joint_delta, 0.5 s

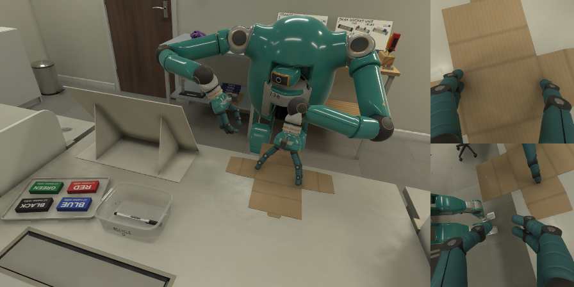R joints 46 77 -28 129 -80 66 -113, 359 -164 845, -6 57 -82, 96 -19 -20, 32, tips 0 -26 144, 12 24 146, -12 24 146. L joints 68 32 -52 111 -147 95 -31, 493 24 768, 41 -9 -91, -27 -96 -2, 126, tips 0 76 145, 12 -74 147, -12 -76 146. Torso joints 413. Base. Camera 1223 -10 1345, -80 -22 -56, -29 96 4

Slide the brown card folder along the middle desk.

R501500500500500500500507t500496501i500504501m500504501 L515531433578515506586492t500500500i500500500m500508503 B500500500
